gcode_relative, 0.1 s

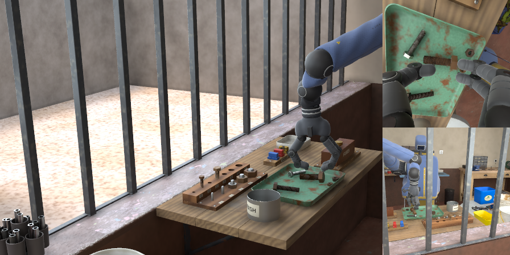R 675 12 48, -8 -4 -100, -86 -51 9, 40, tips 0 -32 158, 15 30 160, -15 30 160. Base. Camera -481 1351 684, 78 -57 -27, -60 -80 -4

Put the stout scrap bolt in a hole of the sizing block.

G91 G1 X-0.5 Y0.4 Z0.2 A-0.1 B-0.2 C-9.9 S40.2
